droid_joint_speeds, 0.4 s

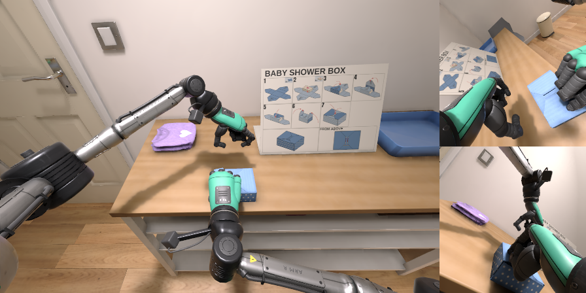R joints 51 17 -86 114 -36 -80 81, 460 116 61, 66 17 -74, 72 17 68, 0, tips 21 44 80, 17 49 125, 6 43 74, -10 40 66, -22 39 60. L joints 74 37 -57 83 90 -74 -40, 573 96 99, 0 -1 -100, -23 97 -1, 29, tips 16 -17 107, 16 -77 108, 6 -44 74, -10 -40 66, -21 -39 60. Torso joints 196. Base. Camera 168 22 470, 72 21 -66, 24 -97 -4

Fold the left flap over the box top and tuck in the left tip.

[0.00, 0.00, 0.00, -0.01, 0.00, 0.00, 0.01, 1.00, 0.000, 0.000, 0.000, 0.000, 0.000, 0.000, 0.000, 0.000, 0.000, 0.000, 0.000, 0.000, 0.000, 0.000, 0.000, 0.00, 0.00, 0.00, 0.00, 0.00, 0.00, 0.00, 0.71, 0.000, 0.000, 0.000, 0.000, 0.000, 0.000, 0.000, 0.000, 0.000, 0.000, 0.000, 0.000, 0.000, 0.000, 0.000, 0.000, 0.000, 0.000, 0.000]
